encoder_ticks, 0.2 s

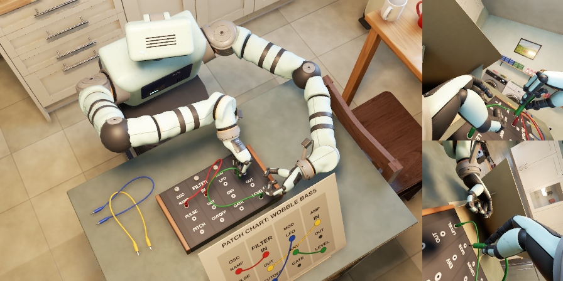R joints 138 36 -90 98 102 -106 110, 566 26 168, 28 -30 -91, 95 20 23, 0, tips 12 30 105, 14 45 106, 5 37 54. L joints 93 56 -71 65 -24 73 147, 617 76 146, -60 -77 -20, -77 63 -13, 15, tips 14 -20 91, 14 -59 91, 5 -36 62. Torso joints 124. Base. Camera 988 -278 1414, -40 21 -89, 49 87 -2
3615,2461,1027,3166,3208,844,3295,0,12,30,105,14,45,106,5,37,54,3112,2687,1243,2788,1776,2875,3718,15,14,-20,91,14,-59,91,5,-36,62,124,0,0,2048

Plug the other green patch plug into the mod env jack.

3594,2441,1009,3108,3242,824,3211,0,14,41,102,16,35,103,5,37,54,3079,2647,1276,2730,1810,2864,3675,15,14,-20,91,15,-59,91,5,-37,62,124,0,0,2048
